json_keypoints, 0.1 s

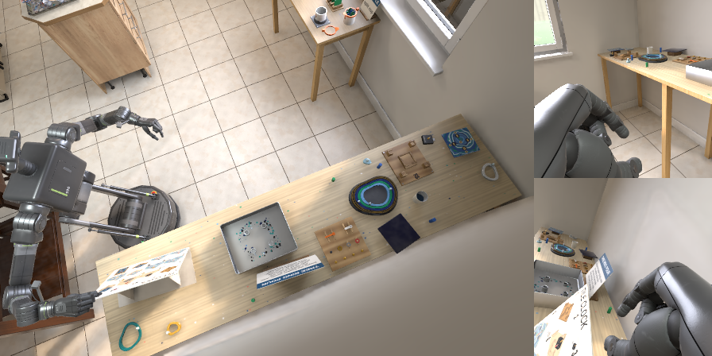R 422 -489 373, 49 35 -80, 85 1 53, 13, tips 15 27 125, 15 66 125, 6 43 74, -10 40 66, -21 39 60. L 421 329 177, 49 -49 -72, -87 -28 -41, 13, tips 15 -27 125, 15 -67 126, 7 -43 74, -10 -41 66, -21 -39 59. Base. Camera 1201 -366 1588, -10 33 -94, 99 9 -7
{"right": {"points": [363.2, -531.3, 468.0, 408.5, -489.4, 363.8, 436.3, -489.0, 381.3], "thumb": [15.1, 27.0, 124.7], "index": [15.2, 66.2, 125.2], "middle": [6.2, 43.4, 74.3], "ring": [-9.8, 40.1, 66.2], "little": [-21.4, 38.9, 59.9]}, "left": {"points": [361.5, 387.2, 263.1, 406.2, 324.2, 169.8, 435.0, 333.4, 183.2], "thumb": [15.2, -27.1, 124.8], "index": [15.1, -66.9, 125.5], "middle": [6.5, -43.5, 74.4], "ring": [-9.7, -40.8, 66.3], "little": [-21.2, -38.7, 59.4]}, "base": [0.0, 0.0, 0.000]}

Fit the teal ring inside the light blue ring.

{"right": {"points": [362.9, -530.4, 468.5, 408.1, -488.7, 364.2, 436.1, -488.2, 381.7], "thumb": [14.9, 26.9, 124.9], "index": [14.6, 66.8, 125.4], "middle": [6.0, 44.0, 73.9], "ring": [-9.8, 40.5, 66.1], "little": [-21.1, 38.9, 59.6]}, "left": {"points": [361.3, 388.0, 262.9, 406.1, 324.8, 169.8, 434.6, 334.0, 183.1], "thumb": [15.2, -26.7, 124.8], "index": [15.1, -67.1, 125.5], "middle": [6.5, -43.6, 74.6], "ring": [-9.8, -40.7, 65.8], "little": [-20.5, -38.8, 58.7]}, "base": [-10.2, -28.5, 0.032]}
